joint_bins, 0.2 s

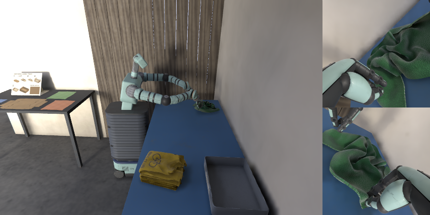R joints 84 38 -57 58 87 -62 24, 729 -121 67, 5 3 -100, 87 48 5, 0, tips 13 29 105, 18 42 105, 4 43 106. L joints 96 32 -78 63 74 -74 86, 715 64 65, 5 1 -100, -100 -6 -6, 0, tips 12 -38 102, 23 -46 107, 2 -43 103. Torso joints 167. Base. Camera 371 -1797 848, -1 91 -42, 100 0 -2

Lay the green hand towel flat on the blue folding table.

128 128 128 128 128 128 128 0 128 128 128 128 128 128 128 128 128 126 126 127 125 123 132 130 128 128 134 128 128 121 127 128 123 127 128 128 128 128
